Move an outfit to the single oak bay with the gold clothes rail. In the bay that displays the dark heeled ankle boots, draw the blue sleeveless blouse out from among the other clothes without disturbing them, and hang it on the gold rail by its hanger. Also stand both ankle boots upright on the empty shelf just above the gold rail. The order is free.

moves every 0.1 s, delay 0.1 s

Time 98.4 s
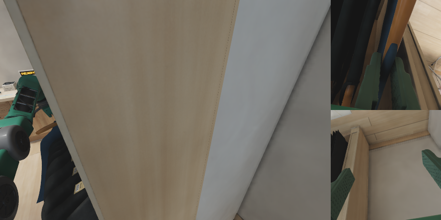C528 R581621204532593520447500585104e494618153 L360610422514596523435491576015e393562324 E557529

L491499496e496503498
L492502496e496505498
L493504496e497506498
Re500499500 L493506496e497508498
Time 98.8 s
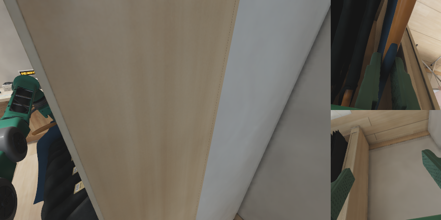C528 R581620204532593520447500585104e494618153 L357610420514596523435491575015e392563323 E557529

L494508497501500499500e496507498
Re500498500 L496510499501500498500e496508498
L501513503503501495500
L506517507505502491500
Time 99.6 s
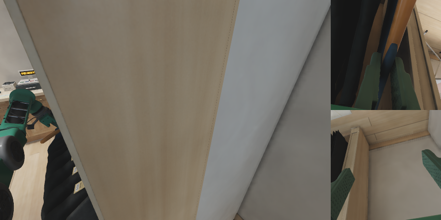C528 R581620204532593520447500585104e494617153 L360622423531589532436494577015e388570321 E557529

L509510507503501493500
L506505504502500496500e497489503
L503503501e499495502
hold
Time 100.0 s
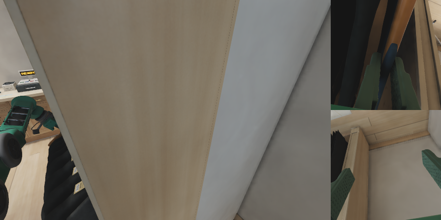C528 R581621204532593520447500585104e494618153 L363627425539585536437497577015e387568322 E557529

L500501499
hold
hold
hold
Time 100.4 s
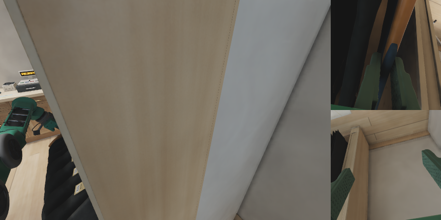C528 R581622204532593520447500585104e494618153 L363627425540585536437497577015e387568321 E557529

L500499500500500500500
hold
hold
hold
L500499500
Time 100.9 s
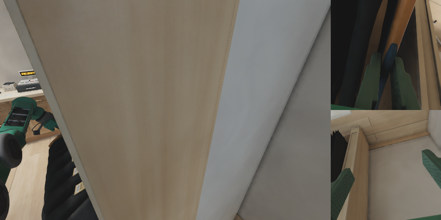C528 R581622204532593520447500585104e494618153 L363627425540585536437497577015e387568321 E557529

hold
hold
hold
L499499501501500500513
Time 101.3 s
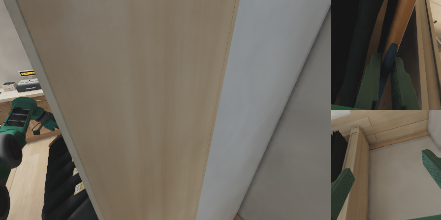C528 R581622204532593520447500585104e494618153 L363627425540585535436497577015e387568321 E557529

L500500501500500500500
hold
hold
hold
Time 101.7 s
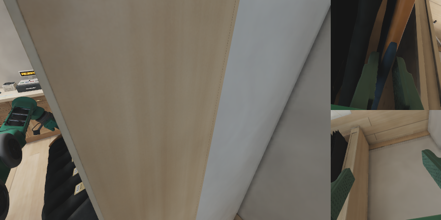C528 R581622204532593520447500585104e494618153 L363627425539585536436497577024e387568321 E557529

hold
hold
L499499499
L498498498e499503499
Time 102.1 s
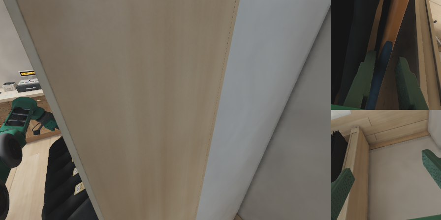C528 R581622204532593520447500585104e494618153 L363627425540585536436497577028e387568321 E557529

L495493496e498509496
L494486493e498514496
L492480490e497513494
L491478488500500500540e496509495
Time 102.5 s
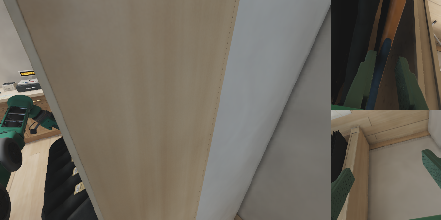C528 R581622204532593520447500585104e494618153 L361622422539585536436497577028e386573320 E557529

L491477485500500499540e495508493
Re500501500 L491476483501500498540e495507490
L491474477502499497540
L490472472502499496540
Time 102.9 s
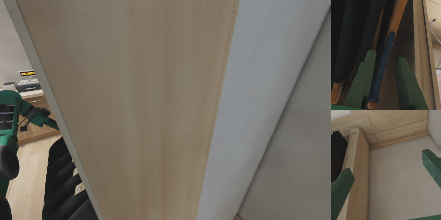C528 R581622204532593520447500585104e494619153 L357613416541583537436497577032e384577316 E557529

L490471469502499495540
L490471469502498495540
L491472469502498495540
L492474471502499495540
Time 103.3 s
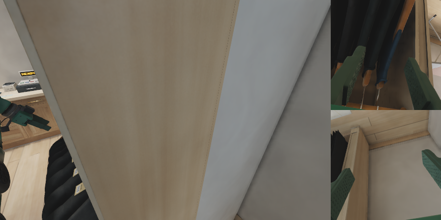C528 R581622204532593520447500585104e494619153 L353602403544580541433498575067e382581308 E557529

L493478477502499495537
L495485484
L498493491
L499497497
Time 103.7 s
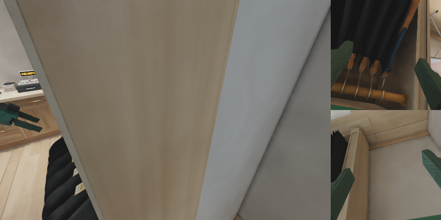C528 R581622204532593520447500585104e494619153 L351595396547577543433500574103e381580304 E557529

hold
hold
hold
hold
hold
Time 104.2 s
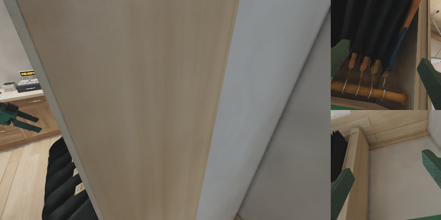C528 R581622204532593520447500585104e494619153 L351595396547577543433500574104e381580304 E557529

L500500499
L500501499
hold
hold
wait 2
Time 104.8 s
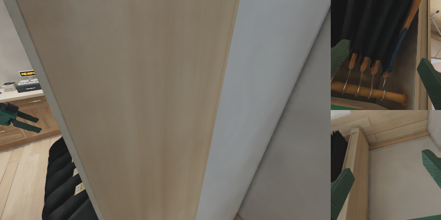C528 R581622204532593520447500585104e494619153 L351595396547577543433500574104e381580304 E557529

hold
hold
hold
hold
